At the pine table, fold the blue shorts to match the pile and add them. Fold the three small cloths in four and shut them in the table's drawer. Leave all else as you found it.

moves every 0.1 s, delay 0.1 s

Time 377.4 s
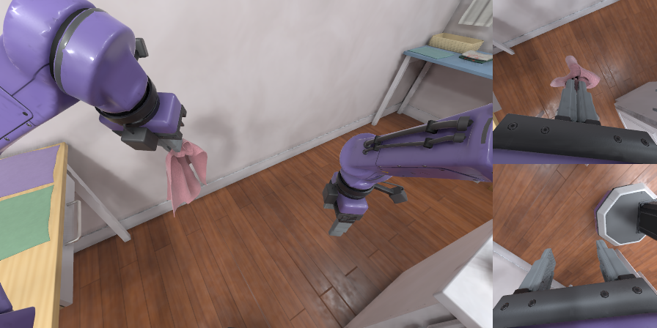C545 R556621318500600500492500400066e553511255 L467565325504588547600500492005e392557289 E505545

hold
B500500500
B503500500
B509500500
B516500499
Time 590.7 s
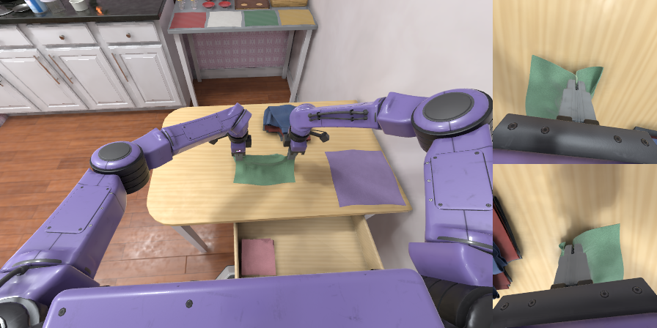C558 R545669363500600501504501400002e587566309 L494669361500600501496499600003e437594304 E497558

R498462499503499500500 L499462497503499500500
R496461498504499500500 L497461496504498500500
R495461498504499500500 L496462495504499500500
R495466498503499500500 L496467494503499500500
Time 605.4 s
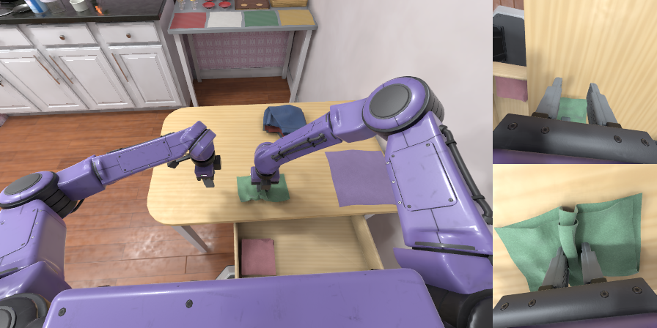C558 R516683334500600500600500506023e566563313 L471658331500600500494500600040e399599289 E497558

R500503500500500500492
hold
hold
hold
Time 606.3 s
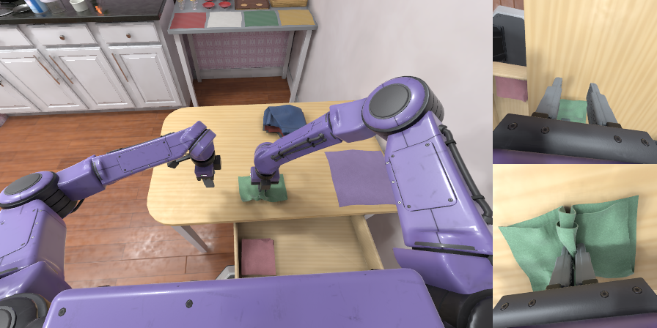C558 R516683334500600501600500506010e566563313 L471658331500600500494500600040e399599289 E497558

hold
hold
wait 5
R500498500
R500493500
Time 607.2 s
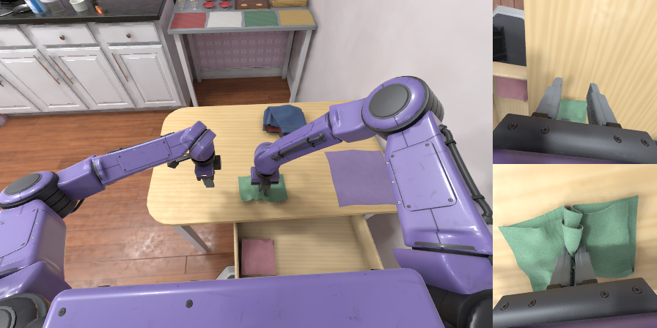C558 R516683334500600501600500506009e565563313 L471658331500600500494500600040e399599289 E497558

R500484500
R500475500
R500470499
R500468499e512480494
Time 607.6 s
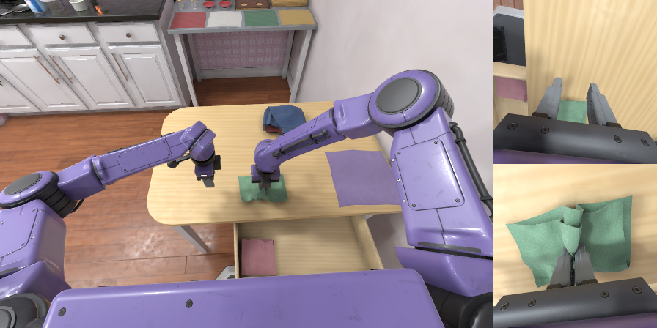C558 R516678334500600501600500506009e566560312 L471658331500600500494500600040e399599288 E497558

R500468499499500500500
R501467499
R504465497498500500500
R508463494497500500500
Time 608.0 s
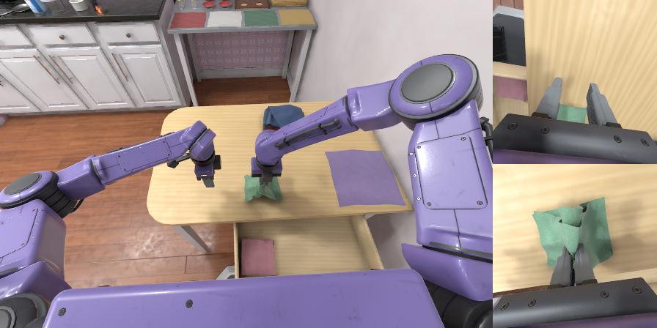C558 R516667334499600500600500506009e570553310 L471658331500600500494500600040e399598288 E497558

R513463490497500500500
R516465487496500500500
R519471485496500499500
R521478483496500499500
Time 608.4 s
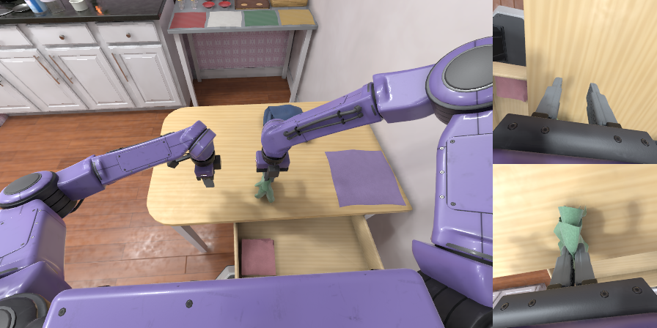C558 R521656331499600497600501506009e577545307 L471658331500600500494500600040e399598288 E497558

R524486480495500498500
R527492477495500498500
R530496473494499497500
R533497470494499497500e526495487
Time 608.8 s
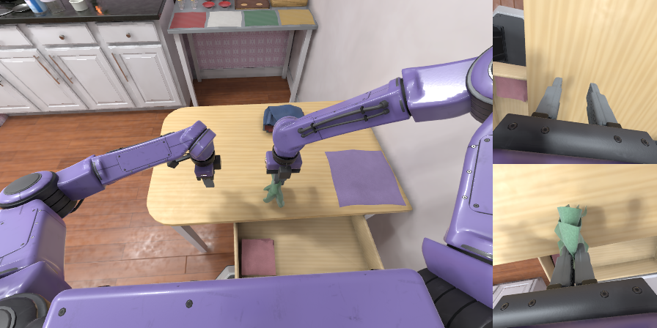C558 R528651325501600493600499506009e584541302 L471658331500600500494500600040e399598288 E497558

R530498472
R525499476496500498500
R516500485
R508500491
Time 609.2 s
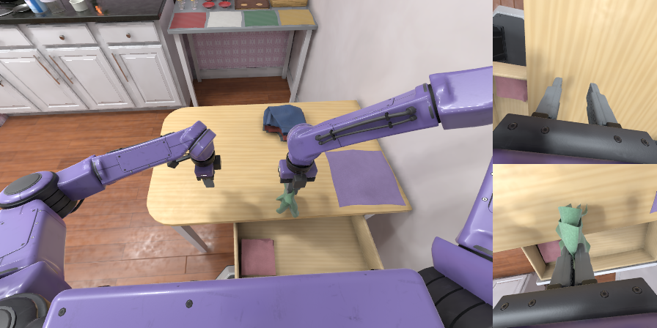C558 R537651316504599488600497507009e591539298 L470658331500600500494500600040e398599288 E497558

hold
R500500499
hold
hold
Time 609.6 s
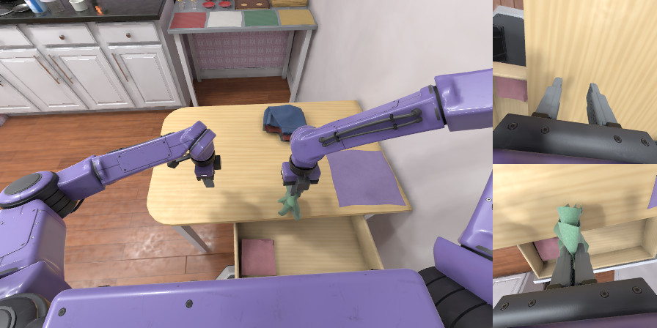C558 R539651315504599487600497507009e593539297 L471658331500600500494500600040e399599288 E497558

hold
hold
hold
hold
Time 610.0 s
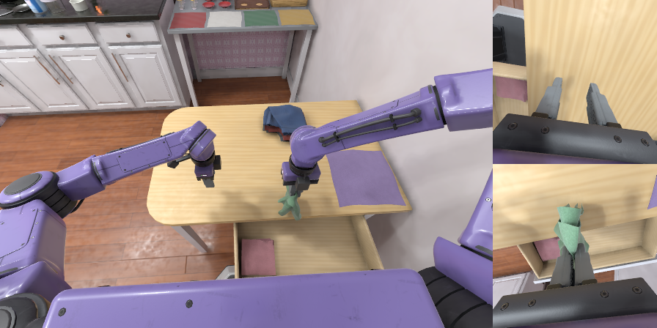C558 R539651315504599487600497507009e593539297 L471658331500600500494500600040e399598288 E497558

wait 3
R502500491499500499500
R503500481497500498500
R506500467495499497500
R507499458494499496500
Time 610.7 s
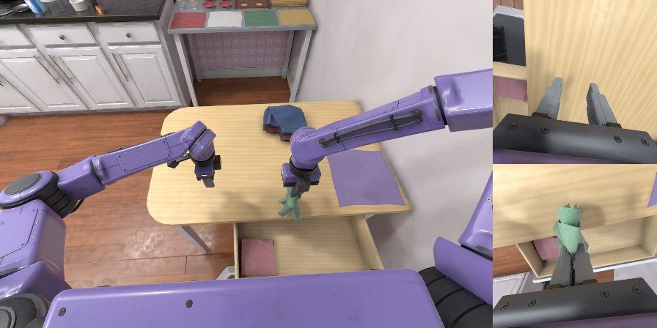C558 R539651313505599486600496507009e593538297 L471658331500600500494500600040e399598288 E497558

R507500453493499495500
R506501454493499495500
R505507456494499495500e491499503
R503514460496499496500
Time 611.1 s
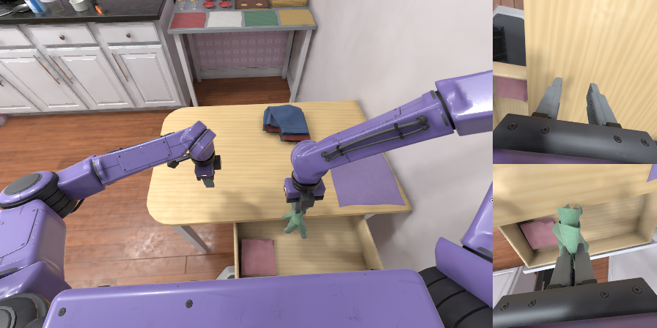C558 R541651300510597480599492508009e591536296 L470658331500600500494500600040e398599288 E497558

R502525463497500497500
R501533467499500497500
R500538473501500498500
R499540479504500499500e465520523
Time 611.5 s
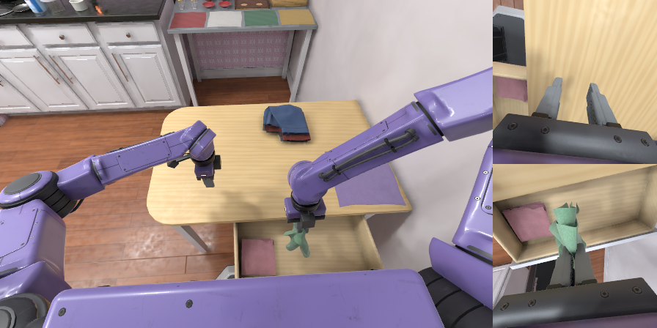C558 R542657287514596476599488509009e586537300 L471658331500600500494500600040e398598288 E497558

R498541485507500501500e465521521
R498541488510500502500e464524519
R498539490512500503500e469527517
R499535492512500504500e479530514
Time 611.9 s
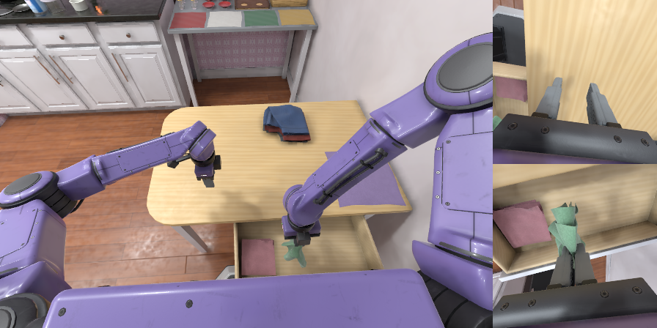C558 R542670281514597481599487508009e574544307 L471658331500600500494500600040e399598288 E497558

R502529494511500506500
R506523495510500508500
R512518497509500510500
R517515498508501510500
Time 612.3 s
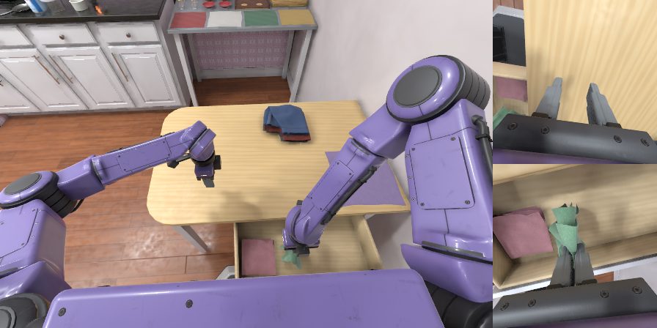C558 R543680279509599493599491507009e571554311 L471658331500600500494500600040e399598288 E497558

R520514499506501510500 L501500500
R522513499503501509500
R524512499501500509500
R526511500500500509500
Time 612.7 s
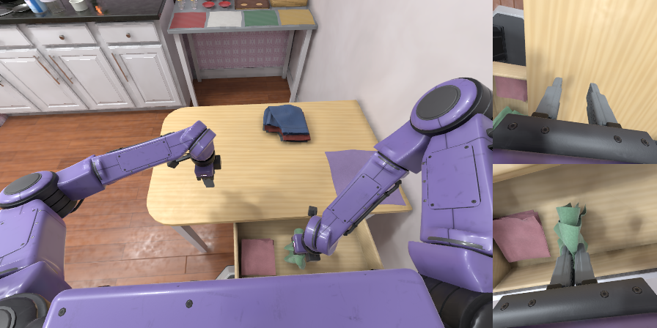C558 R548685278498600500600502506009e587561309 L471658331500600500494500600040e398598288 E497558

R527511500500500509500
R527511500500500509500e547505472
R526512500500500508500e548507468
R525514501499500508500e546510465
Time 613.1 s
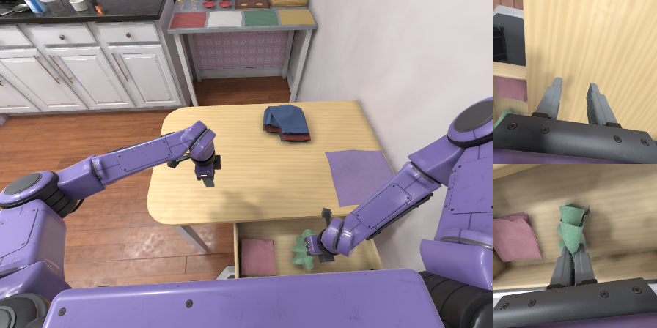C558 R556689279488599500599512506009e602563302 L471658331500600500494500600040e399598288 E497558

R524515500499500508500e541511465
R524517501500500508500e535513466
R523517500500500508500e530511469
R523518500500500508500e525511472
